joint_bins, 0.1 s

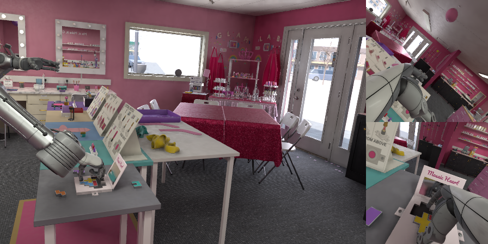R joints 32 52 -75 120 2 -73 119, 536 -178 831, 11 28 -95, 90 -43 -2, 47, tips 11 4 134, 16 88 135, 6 47 79, -11 43 71. L joints 9 49 25 121 -92 55 -117, 519 281 1290, 29 -94 -17, -96 -28 -9, 104, tips 9 10 133, 25 -112 135, 7 -113 135, -11 -113 131. Torso joints 799. Base. Camera -65 -1308 1371, 70 69 -21, 71 -70 7

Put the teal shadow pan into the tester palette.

128 128 128 128 128 128 128 102 128 130 128 128 128 128 128 128 128 128 128 128 128 128 128 128 128 128 128 255 128 128 128 128 128 128 128 128 128 128 128 128 128 128 128 128
